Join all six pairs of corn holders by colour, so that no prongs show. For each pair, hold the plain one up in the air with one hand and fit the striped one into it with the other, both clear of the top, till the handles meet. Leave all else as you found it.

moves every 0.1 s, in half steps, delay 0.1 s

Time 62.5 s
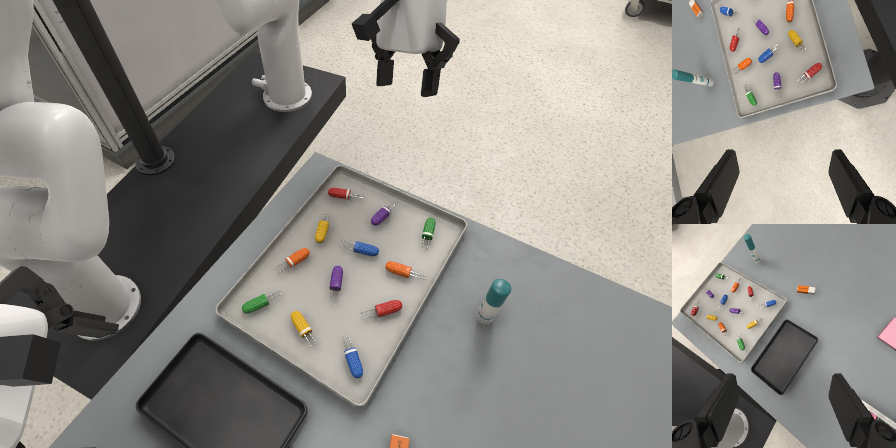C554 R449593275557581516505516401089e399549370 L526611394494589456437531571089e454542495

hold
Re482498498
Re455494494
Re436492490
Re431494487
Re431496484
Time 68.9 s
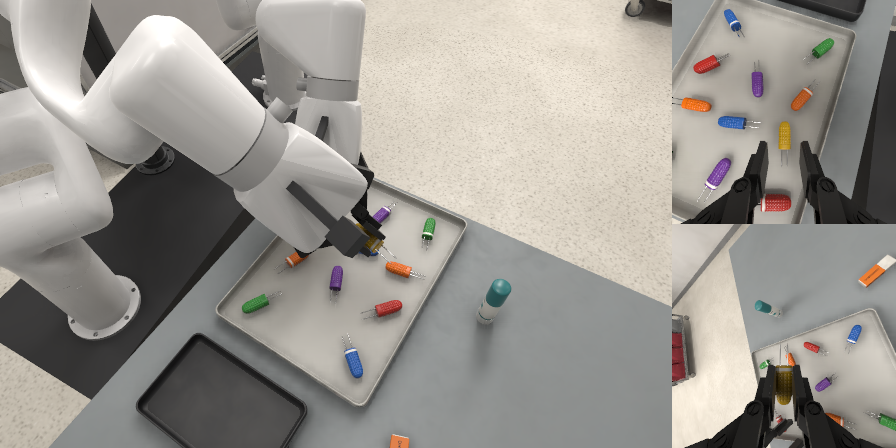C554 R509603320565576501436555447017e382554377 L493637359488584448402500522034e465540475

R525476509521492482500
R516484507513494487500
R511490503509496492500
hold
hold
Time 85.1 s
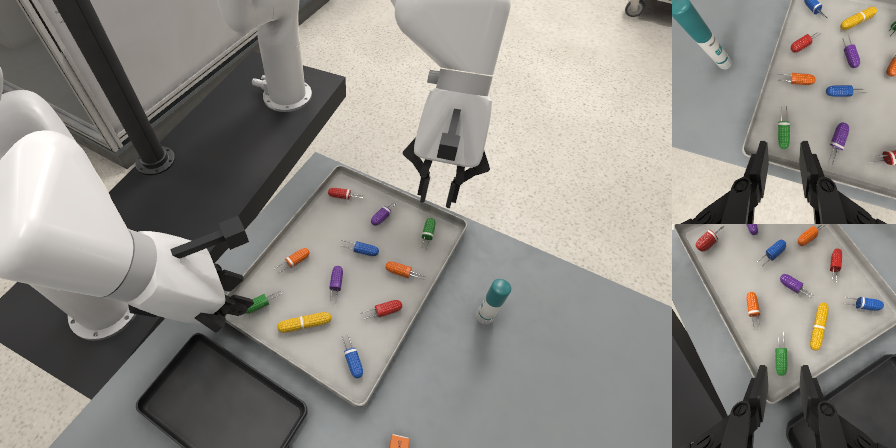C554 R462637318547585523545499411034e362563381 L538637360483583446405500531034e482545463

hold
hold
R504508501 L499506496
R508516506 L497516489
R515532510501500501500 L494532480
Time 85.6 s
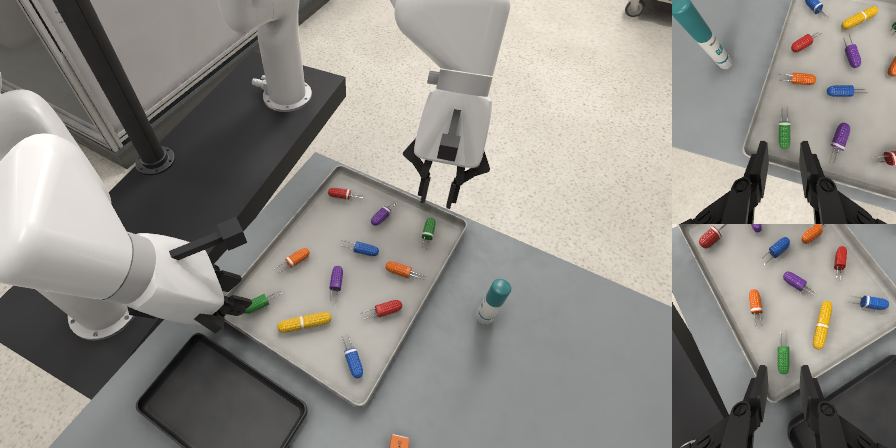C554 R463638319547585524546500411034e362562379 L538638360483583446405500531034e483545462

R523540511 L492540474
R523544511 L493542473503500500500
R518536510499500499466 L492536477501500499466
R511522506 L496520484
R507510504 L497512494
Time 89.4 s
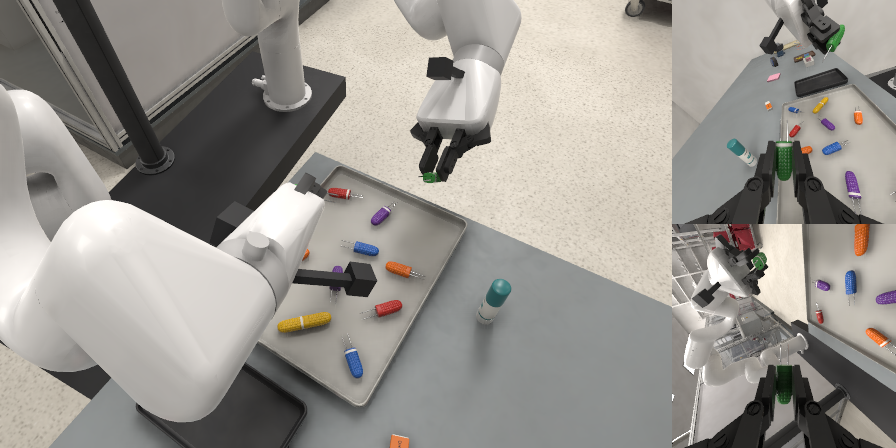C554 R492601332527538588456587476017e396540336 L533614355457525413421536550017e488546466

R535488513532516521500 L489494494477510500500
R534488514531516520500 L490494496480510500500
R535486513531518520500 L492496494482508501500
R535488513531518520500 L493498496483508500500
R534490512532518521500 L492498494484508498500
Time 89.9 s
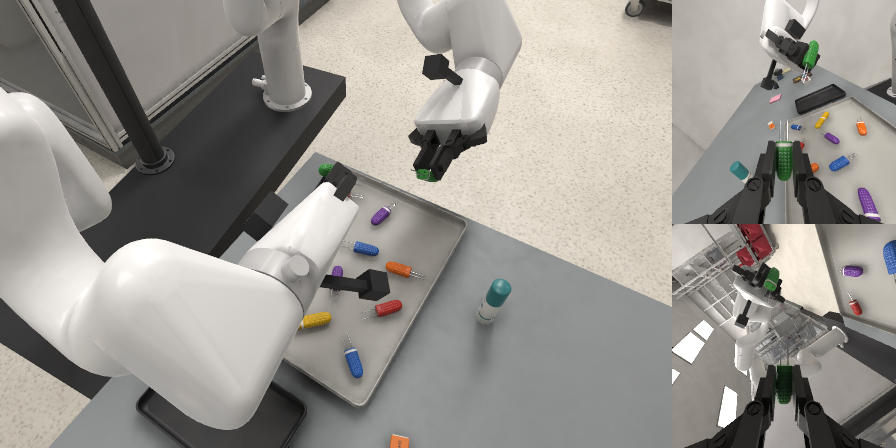C554 R501598335535519592440579507017e400541331 L531613353450510414425545549017e493548463

R531492512532518521500 L492494494487506498500
R528494514532518521500 L490494496489504500500
R525498514531516520500 L490494496492504500500
R523500514530516519500 L492496494494504500500
R518502510525514517500 L494496494496502501500
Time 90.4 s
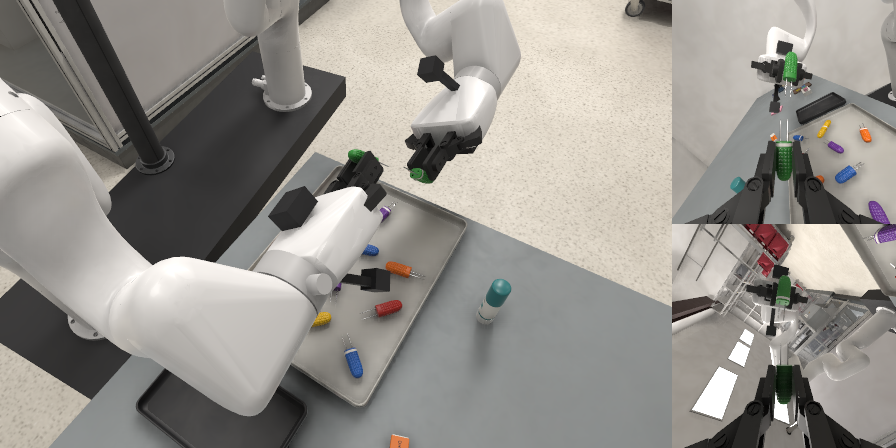C554 R509596338546501589430561536017e401541330 L529611352446503416428550548017e495550462

R514506511521512516500 L494496497
R511508509515510510500 L496498499
R510508507510506507500 L497496500
R507508504 L499498499
R506506503 L499498499
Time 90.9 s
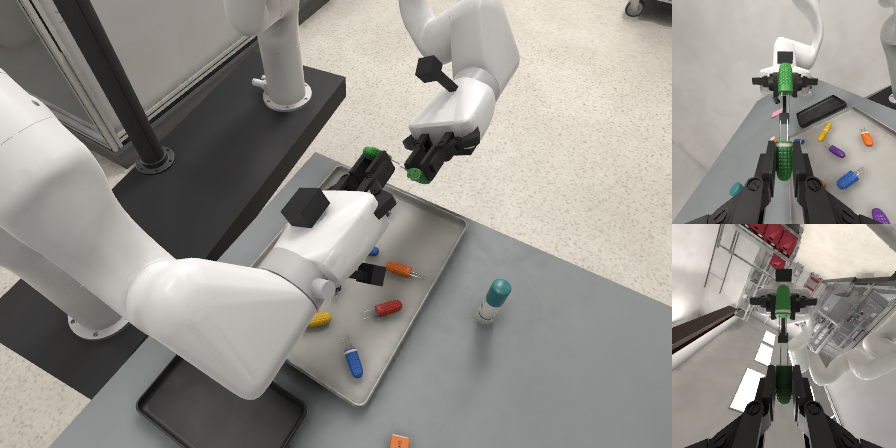C554 R511598340552495585427550548017e402541329 L528610352446502416427550548017e495549462

R506504503 L499498499
R504504501
hold
R501502499
hold
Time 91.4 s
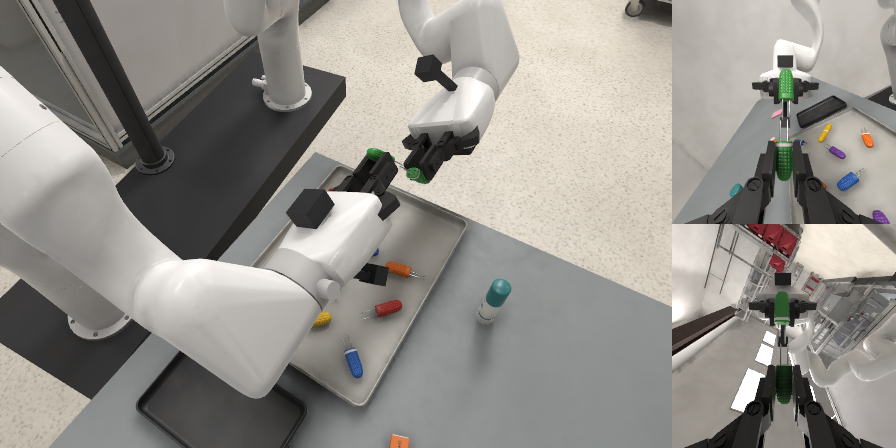C554 R512599341552495585427550547017e403541329 L528610351446502416427550548017e495549462

L500500500
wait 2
L497500500500502500500
L497498500503504500500
L496494499504506501500
L492492497506506503500
L487490496506506503500
L486486494504506501500
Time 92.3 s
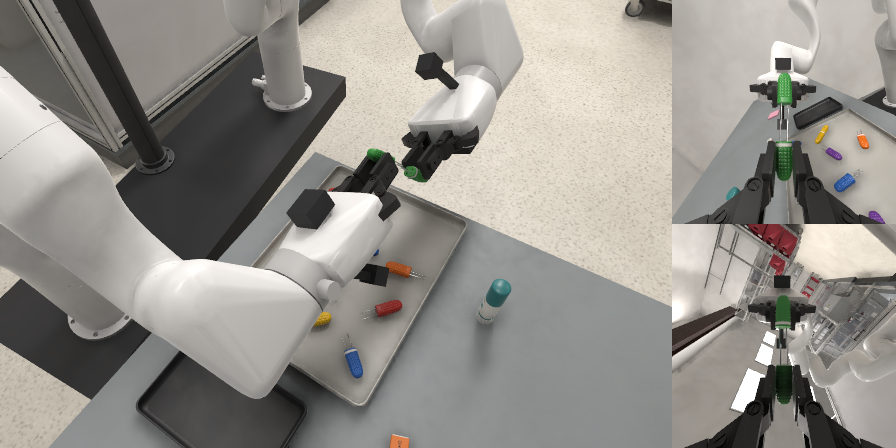C554 R512599341552495585428550547017e403541329 L526609351443503418429547552017e495549462

L487484496
L487488496
L490490496
L493490496
L496494499
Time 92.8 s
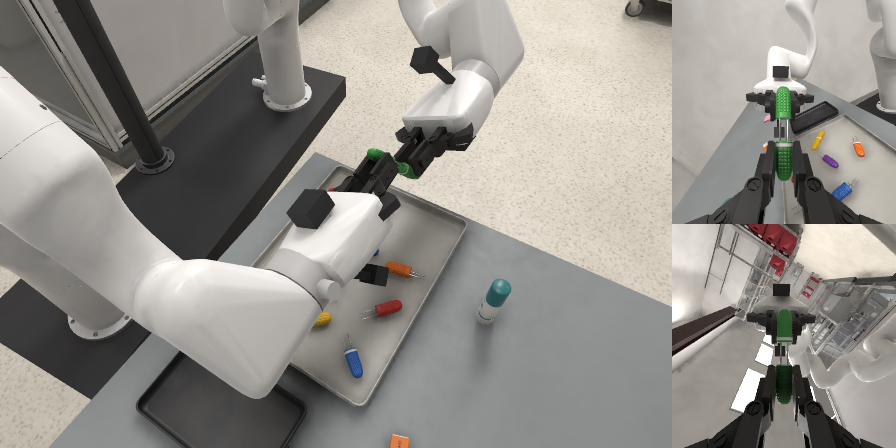C554 R512599341552495585428550547017e403541329 L523606350441504419430546554017e493548463

L496496499
hold
hold
hold
L497496500
L494494497
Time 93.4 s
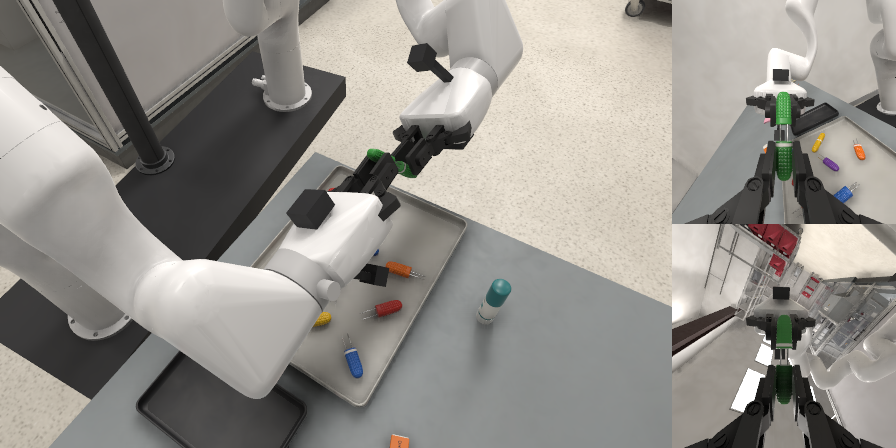C554 R512599341552495585427550547017e403541329 L522605350441504419430546554017e492548463

L490488496
L486484491
L483480491497504500500
L482480490
L483482491496504499500
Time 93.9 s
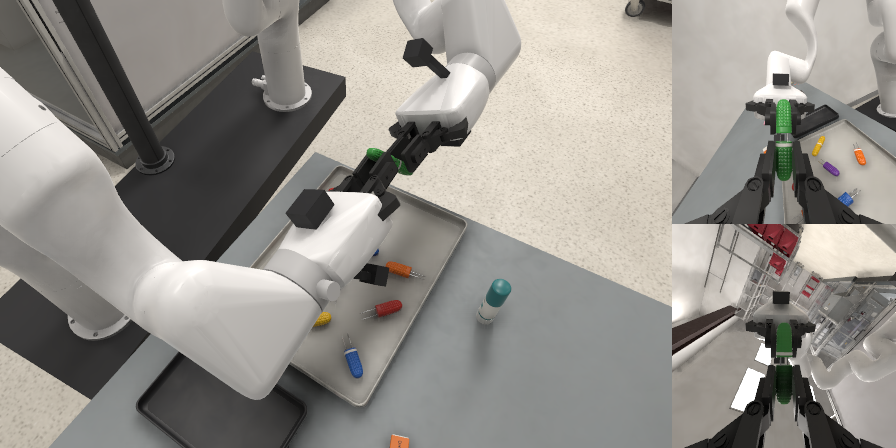C554 R512599341552495585428550547017e403541329 L521603349441505420430546554017e491547463

L480478489496504499500
L479478487496506499500
L480482489
hold
hold
L487490496
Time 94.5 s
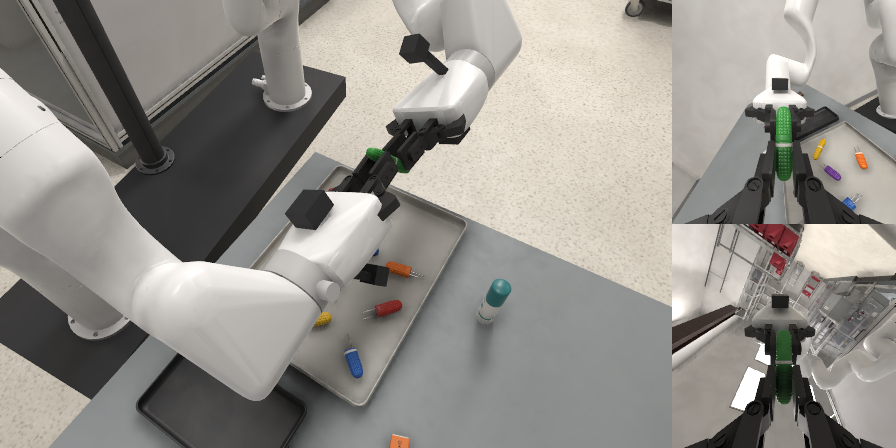C554 R512598340552494585428550548017e403541329 L519601348440505420431547555017e490547464

L490494496497502503500
L494498500499500501500
L499504501500498503500
L501504504
L503506503500498503500
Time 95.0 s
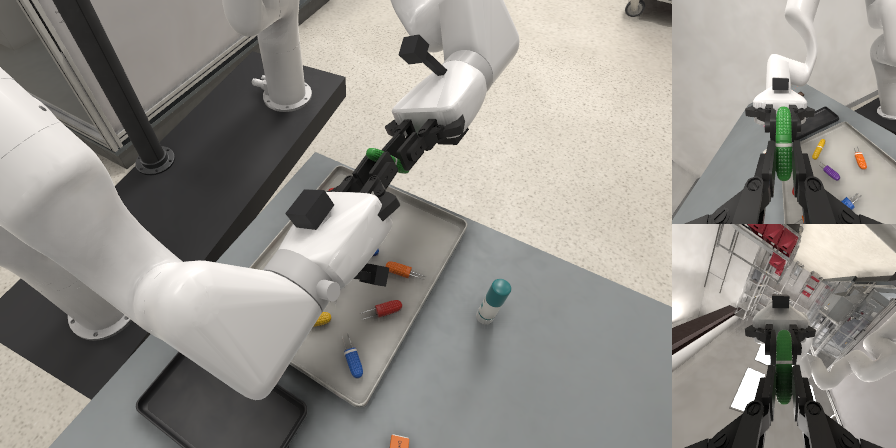C554 R512599341552495585427550547017e403541328 L519602349441504420430546554017e490547464

R501502501500502500500
hold
hold
hold
R500498500500500500517
hold
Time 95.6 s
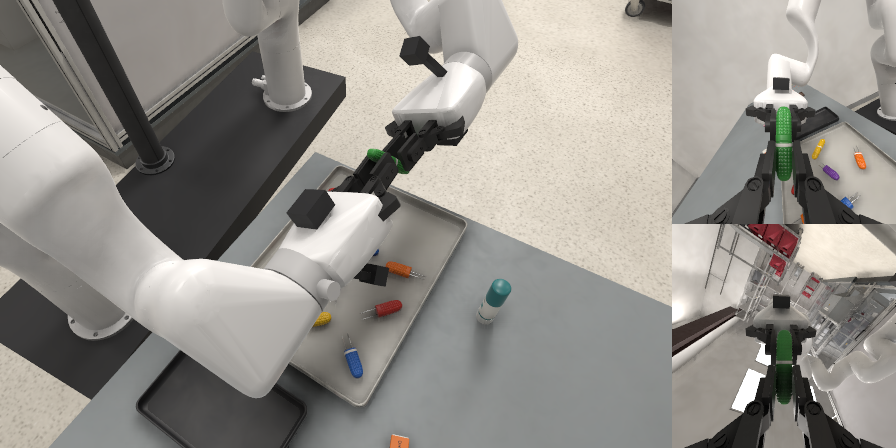C554 R512599341552495585427550548019e403541329 L520602349441504419429546554017e490547464

hold
hold
R499500499
R494502491 L501500501503500500500
R489502480 L501500501504498499500
R480502469497498497500 L503500503508496500500
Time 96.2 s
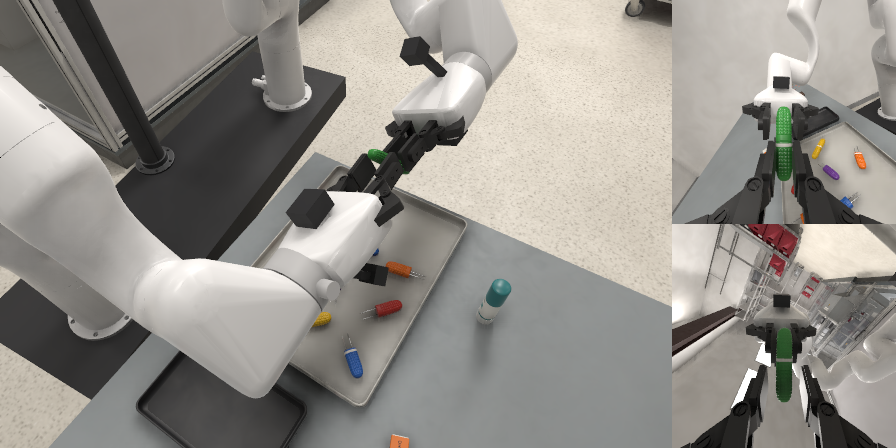C554 R512599340552495585428550548034e402541329 L520602349441505419429545554017e490547464

R473502464493494496500 L503500503511494500500
R472504466486490494500 L504502504517492500500
R472506472480486494500 L504502504520490500500
R475506486473482490500 L504502504525488500500
R479506498469480488500 L504506504527484499500
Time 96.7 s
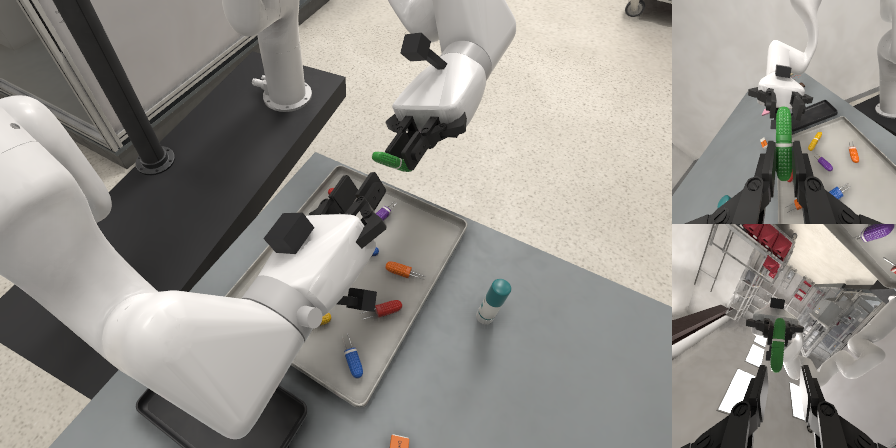C554 R505600332546502589427558537034e402541327 L521603350447515417425538555017e484544467

R483504506468478487500 L506504503531480497500
R483504506468478487500 L503506503534480497500
R483506506468478487500 L503506500535478499500
R483504506465478487500 L504508499534476497500
R484506504465478487500 L503510497534476497500
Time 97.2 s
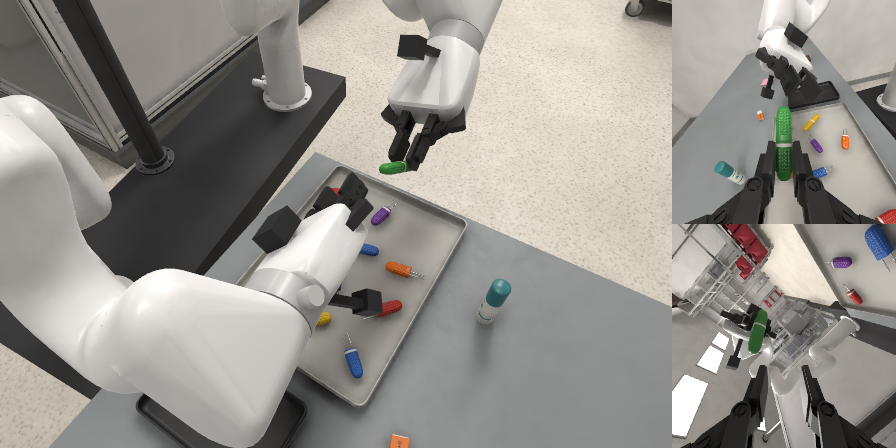C554 R500602333531524592430572505034e401541329 L522604351461539416417524550017e475542472

R483506506466478488500 L500510497533474496500
R483506506468478487500 L501512499531472495500
R483506506468476487500 L500514497530472496500
R483510503469476486500 L503518497525470497500
R483514503470476484500 L506520500523468497500
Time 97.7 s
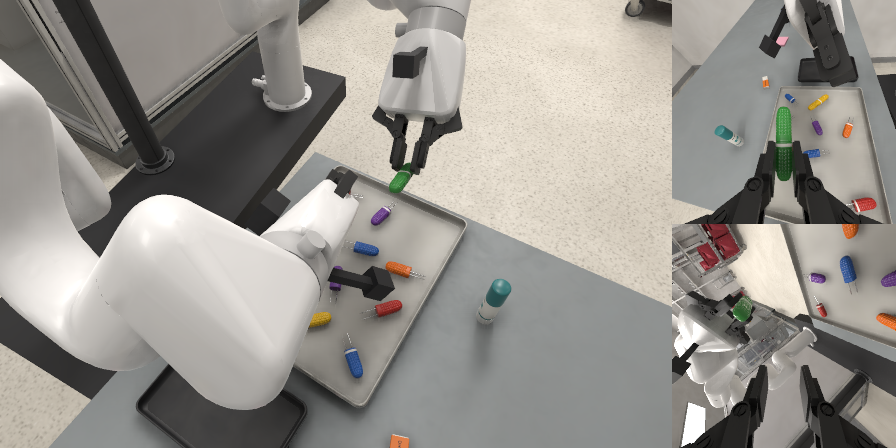C554 R496603334517547586441575471034e399540333 L523607350482562424407515534017e470541474

R483516503473476481500 L501522501521466496500
R484520504475476480500 L504524501520464497500
R483520506475474480500 L503528500517462497500
R483520506475474480500 L506530503514462497500
R483522503475474480500e487500530 L504532501511462500500
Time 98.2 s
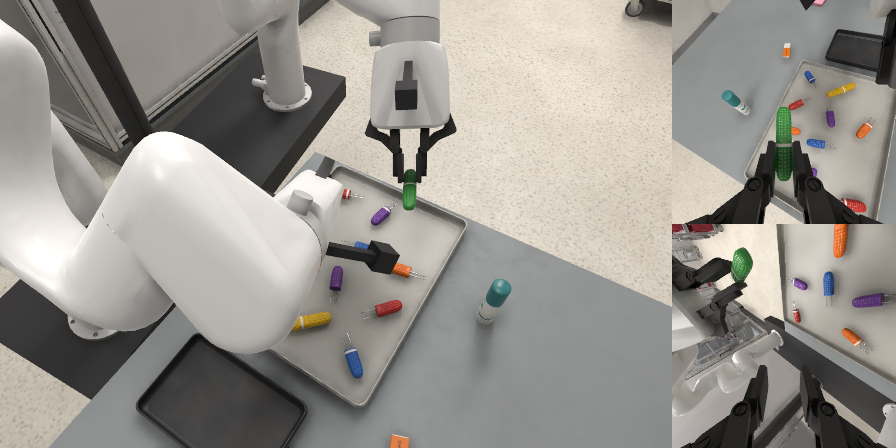C554 R492608335509564576464573442034e396540338 L524613350506574433401513507017e468541473

R483522503475474480500 L506534503510460501500
R484520504475474480500 L506534503507460504500
R483520503476474479500 L503536503504462504500
R483522503476474479500 L504534501501462507500
R484526504476474479500 L504538501501460510500
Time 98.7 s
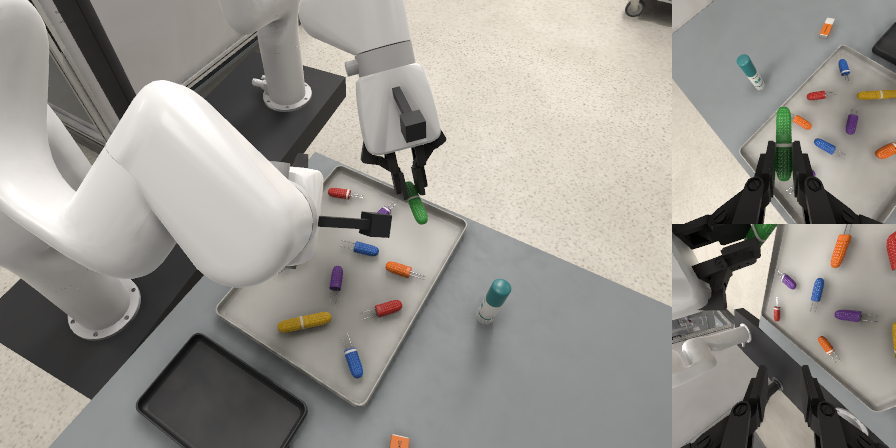C554 R488612336506577564489564424034e392541344 L525620351523579443403512477017e470541471

R486528503476476476500 L504538501499460510500
R484530504479478473500 L506538503497460511500
R486532503480480472500 L503542503497462511500
R486536503479480470500 L504542501497462511500
R486538503480480469500 L501544501499466510500
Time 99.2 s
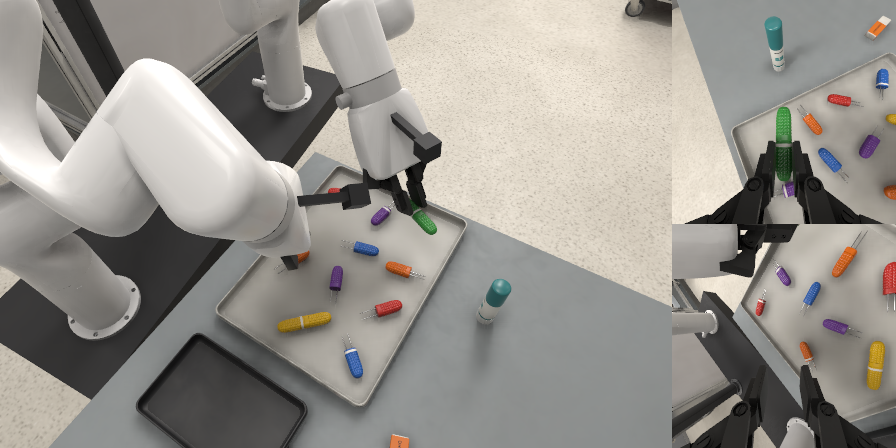C554 R484621337513586549521546414034e382543355 L526631351535581453418503443017e476543466

R484536504480478469500e456522544 L504542501499470507500
R486536503482480470500 L501542501497476506500
R487536504480480469500 L500540503499480504500
R486538503482480470500 L501534501499484504500
R486534503482480470500 L500530500500490503500
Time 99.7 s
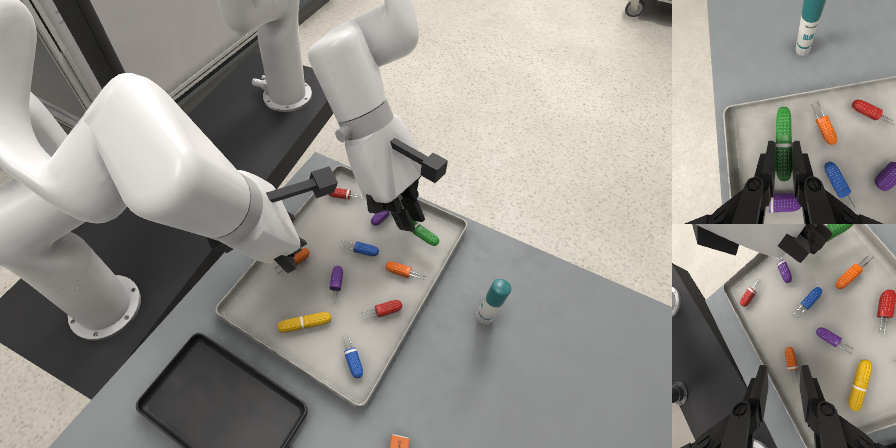C554 R480630338529588538547521414034e371549363 L527642352540582460433497426017e480545461

R487532504485482473500 L500526500500494503500
R489526503486486477500 L500520500
R493518501490490484500 L501510499
R496510501494494489500 L499508501500500500517
R499506501
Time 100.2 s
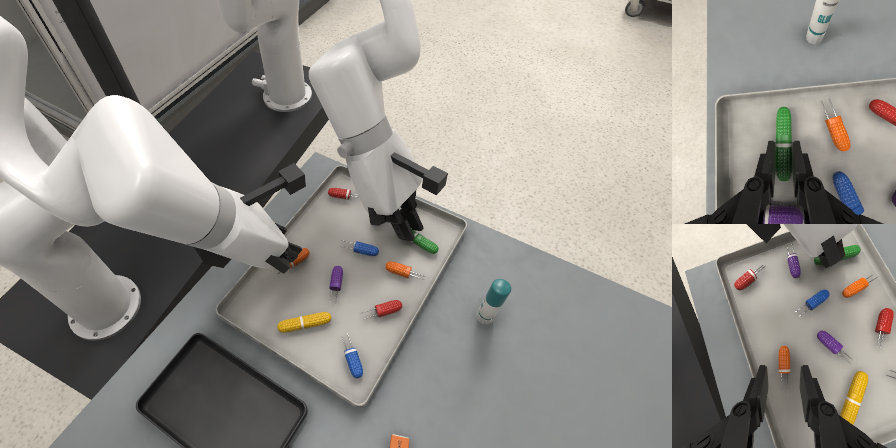C554 R478637338541586532560502420034e363552365 L527647352540583462436496424017e481546459

hold
hold
hold
hold
R503508503 L499494501
R508518506 L494488506
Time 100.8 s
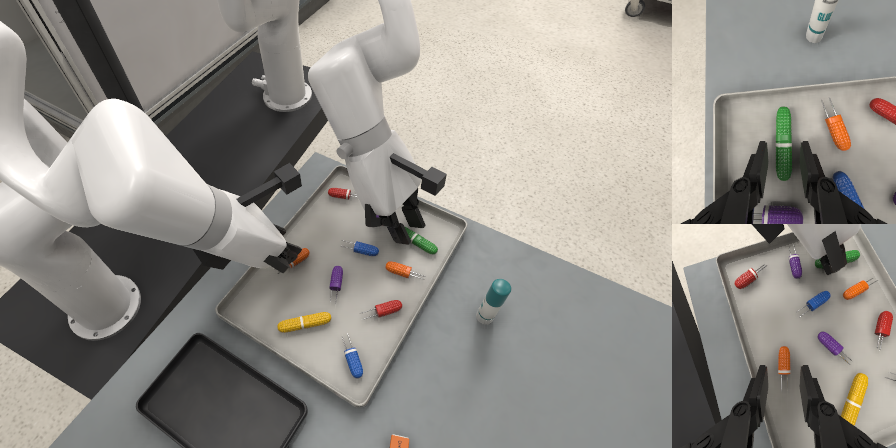C554 R478637339542585532560500420034e363552364 L527647352541583462436496424034e481546459

R514532511 L489476511
R520540514 L483470514
R520542517497500500500 L482462515
R517536514497500500466e538482482 L483464517
R511520509 L487474515
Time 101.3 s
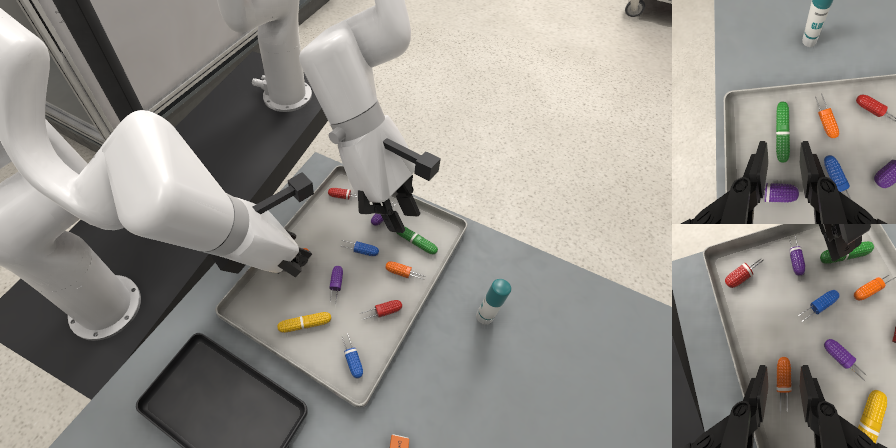C554 R482646342541586531560500420034e372546359 L523640355541583462436496424034e475543465

R506510503 L491482508
L496492504
hold
hold
hold
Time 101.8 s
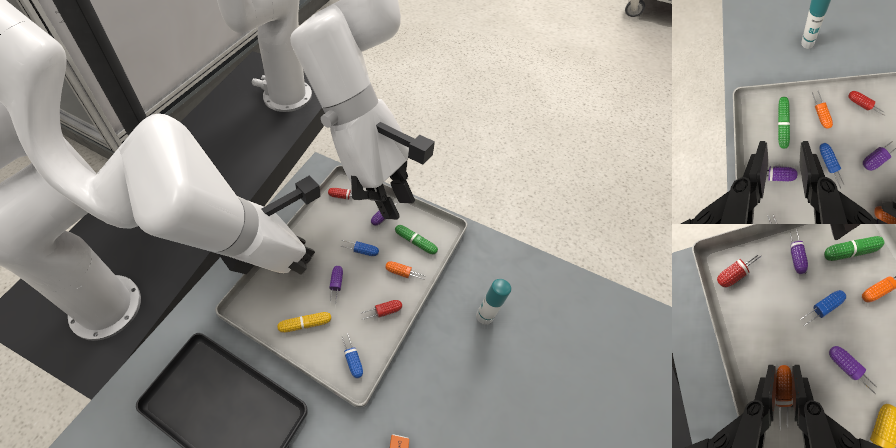C554 R483648342541586531560500420017e373546358 L522637357541583462436496423034e473542468

R497490497503500500500
R499476493 L500502500
R509452483507502499500
R523436475511506500500
R543422464517510500500
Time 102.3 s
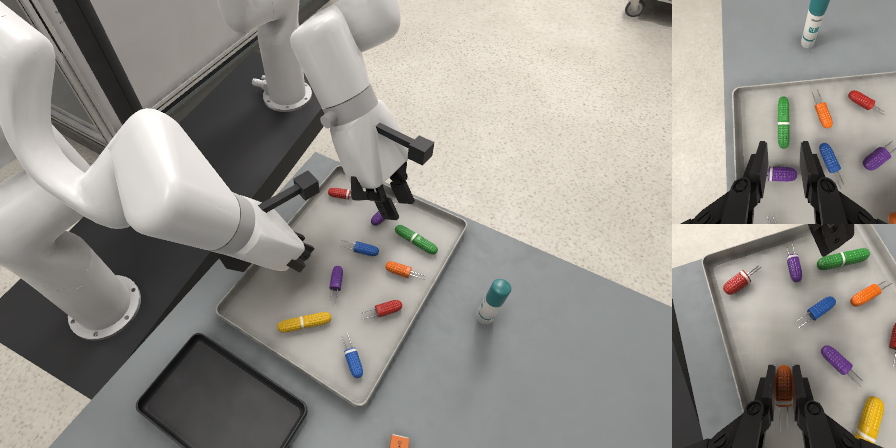C554 R484639340543584534559503419017e371547360 L522637357541583462436496424034e473542467

R558420457521512502500
R570418451524514502500
R571422450527514502500
R572424451528516500500
R570432451530516502500
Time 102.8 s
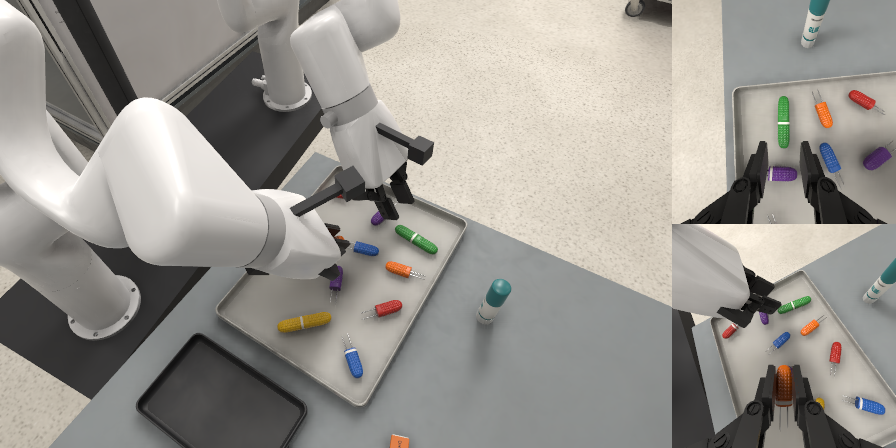C554 R501619328547576545548521415017e384542350 L522637357541583462436496424034e473542468

R564442457531518500500 L497496491500496500500
R560452458533518502500 L493492479501490499500
R555458459534520500500 L485490456501480496500
R553462459534520500500 L481492440501472496500
R547470465534520500500 L478500432503468497500
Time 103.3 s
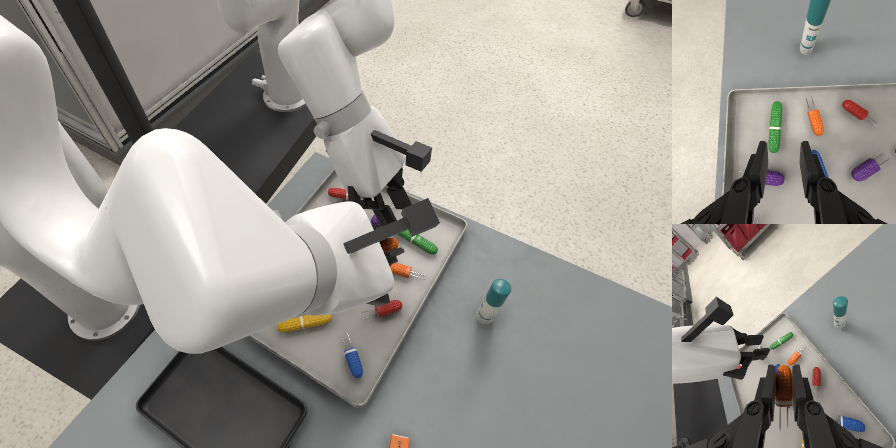C554 R516607317554562557534545418017e395540337 L519636349546582467445498416034e476544462

R541472468531518500500 L481504432503468497500
R530480476521512499500 L483512449503476497500
R518486485513508499500 L489510466501484496500
R510494496506504500500 L496504484
L497502494
